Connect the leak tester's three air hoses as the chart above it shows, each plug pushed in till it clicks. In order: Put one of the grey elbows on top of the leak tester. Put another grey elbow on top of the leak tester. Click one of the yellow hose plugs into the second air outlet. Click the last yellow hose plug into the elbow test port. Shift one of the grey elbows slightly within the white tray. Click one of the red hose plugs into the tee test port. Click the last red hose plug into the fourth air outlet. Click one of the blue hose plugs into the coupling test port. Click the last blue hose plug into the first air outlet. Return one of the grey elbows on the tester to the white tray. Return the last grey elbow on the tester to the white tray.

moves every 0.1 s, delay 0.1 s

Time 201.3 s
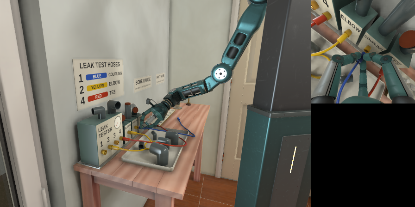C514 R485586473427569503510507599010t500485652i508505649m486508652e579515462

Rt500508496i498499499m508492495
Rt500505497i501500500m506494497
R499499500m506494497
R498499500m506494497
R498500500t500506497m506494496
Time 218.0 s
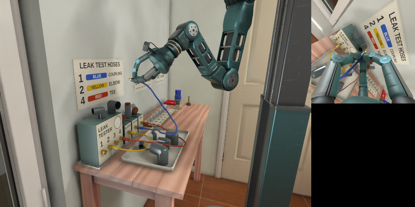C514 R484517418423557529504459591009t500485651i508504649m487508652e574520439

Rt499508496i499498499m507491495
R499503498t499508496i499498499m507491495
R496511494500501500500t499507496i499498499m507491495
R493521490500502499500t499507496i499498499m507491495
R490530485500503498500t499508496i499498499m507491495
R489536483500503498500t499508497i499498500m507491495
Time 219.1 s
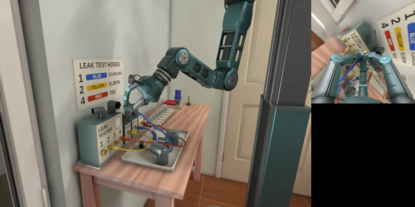C514 R476543407429561536509456590008t500485651i507504649m487507651e572520436

R495542490504500493500t499511494i498497498m511488492
R496542492505499492500t499511495i499497499m510488492
R496543493505499492500t499511495i499498499m511487492
R497544493505499491500t499511494i499498499m511487492
R495541495504498492500t499511494i499498499m511487492
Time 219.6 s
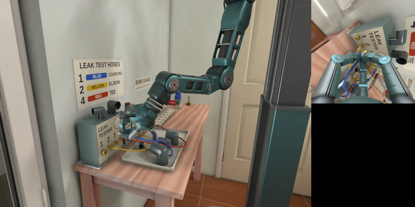C514 R473567402438565543503447585007t500485651i505503648m487507651e564518430

R489536499503498493500t499511495i500498500m510487492
R485528503502499495500t499511495i500498500m511487492
R483517505t499511495i500498500m511487492
R487509505t499510495i500498500m509488493
R494503503t499507497i502499501m507490495
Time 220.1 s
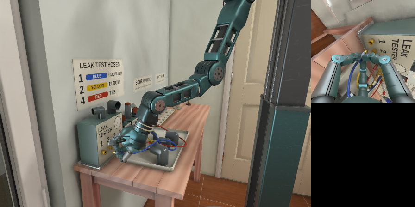C514 R467584402444569546496442582007t500485651i505503648m487507651e551512423

R499500501t499505497i504501502m505492496
Rt499506497i504501502m505492496
Ri499499499m507493496
Rt500504498i500500499m504495497
Rm504495497
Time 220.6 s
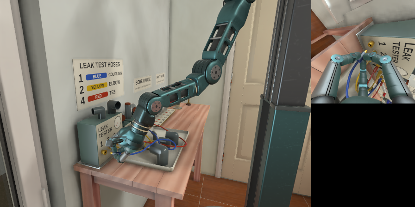C514 R465585403444569545496443582009t500485651i508504650m487507652e550511423

Rm504495497
Rm504495497
Rt500505498m504495498
R498500500500500499500m504495498
R493501502500502499500m504495498
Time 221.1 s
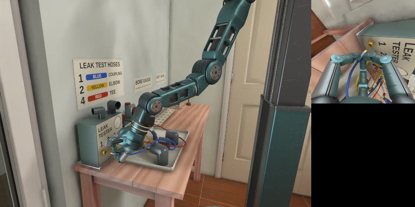C514 R465585403444569545496443582010t500484652i507504649m487508652e550511423

R490501503499503499500m504495497
R490500503499502498500m504495497
R491500503m504495497
R492500503500501500500m504495497
R495500502m504495497
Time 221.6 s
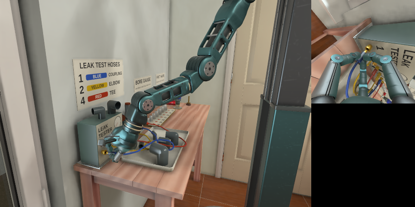C514 R460586404447571546497444582010t500484652i508504649m487508652e544508421

R497499501m504495497
Rm504495497
Rm504495498
Rm504495498
Rm504495498
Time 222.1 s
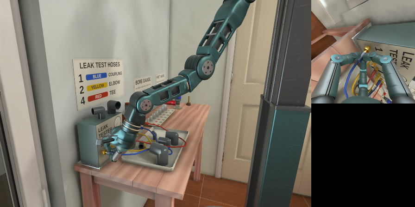C514 R459586405447571547498444582010t500484652i508504649m487508652e542507421

Rm504495497
R500501500m504494497
R499501500m504494497
R498500500m504495497
R498500501m504495497
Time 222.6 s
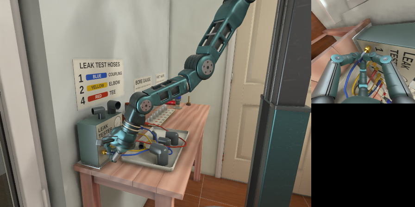C514 R459586405447571547498443582010t500484652i508504649m487508652e542507421

R497499501m504495497
R497499501t500506498i498499500m505494497
R497500501t500507497i497498499m507493496
Rt500508496i495497498m508492495
R497500501t500509496i495497497m509490494
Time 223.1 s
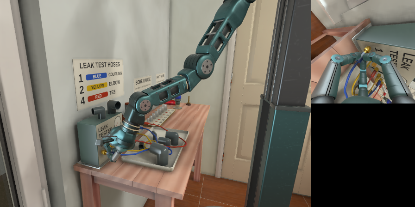C514 R459586405447571547497443582009t500485652i507504649m487508652e541506420

Ri493496496m510490494
Rt500510495i493496495m510489493
Rt500514493i487493491m516486489
R497499501t500519489i482490486m522483483
Rt500520488i482489486m523482482
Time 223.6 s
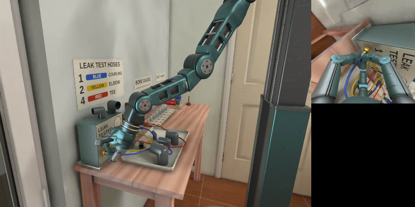C514 R458586405447571547497443582006t500486651i505503647m488507651e541506420

R496500501i485491488m522482482
R496501502i487492491m523482482
R495501502t499521488i486492491m524481481
R495501503500500501500t499521487i486492490m525481480
R494501503t499521487m525480479
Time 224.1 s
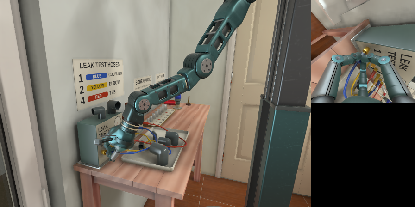C514 R458585405447571547498444582003t500487651i502501645m488507651e540506420

R494502503t499521488m524480480
R494502503t499520488i487492491m524480480
Rt499520488i488493491m524480480
Rt499520488i488493492m524480480
Rt499520488m523480480
R496502503501499502500t499520488m523480480
R496503504502498504500t499520488i489493493m524480480
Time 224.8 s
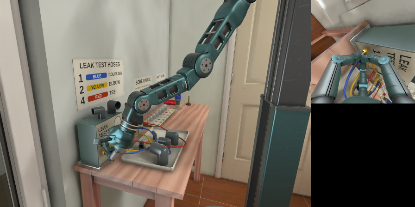C514 R457585405446570547498443582003t500487650i502501645m488507651e540505420

R497504504503496506500t499521488m524480480
R496504504503495507500t499521487i489494493m524480479
R494504505502496506500t499521487m524479479
R492503505501498504500t499521487m524479479
R489502505501499502500t499521487i490494494m524479479
